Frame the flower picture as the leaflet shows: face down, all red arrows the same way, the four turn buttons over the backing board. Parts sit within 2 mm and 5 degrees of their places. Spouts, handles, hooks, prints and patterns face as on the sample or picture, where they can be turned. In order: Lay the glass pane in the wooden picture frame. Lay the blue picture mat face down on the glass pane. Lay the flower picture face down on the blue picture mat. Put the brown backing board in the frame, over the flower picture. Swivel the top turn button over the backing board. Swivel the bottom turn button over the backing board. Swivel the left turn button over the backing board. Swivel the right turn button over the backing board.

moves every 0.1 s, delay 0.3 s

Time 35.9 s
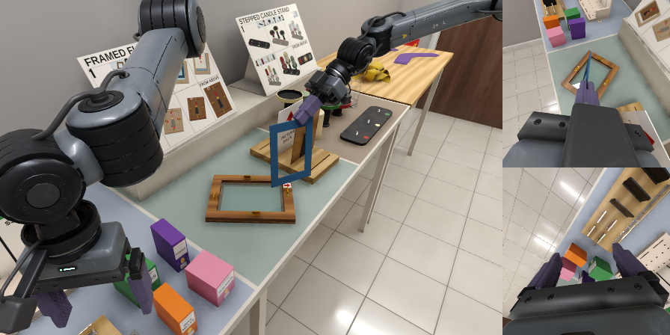C536 R453597305503600497401503485094e468529389 L529592426433563460461516591001e646522448

L491504498491526500500
L491504498491526501500
L491504498492525501500
L491504498492525502500e494502467
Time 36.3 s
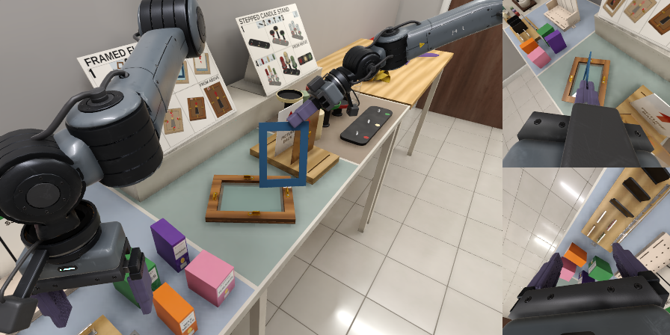C536 R453597305503600497401503485094e468529389 L525593425423561480498529596001e648522435

L491505497492525503500
L491506497492525504500
L492506499493525505500
L493506498493525505500
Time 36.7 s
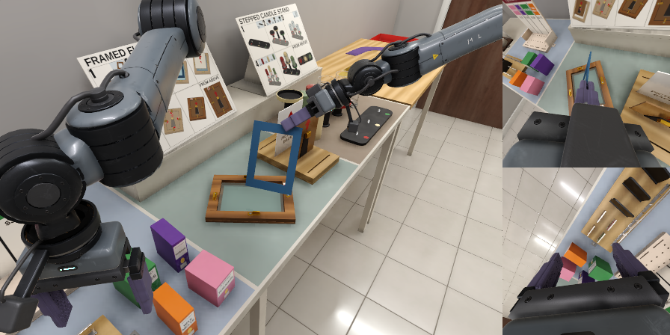C536 R453597305503600498401503485094e468529389 L521595424419558503533542584001e647522422

L493507497494525505500
L493508498494525506500
L493508499495524507500
L495509499496520506500
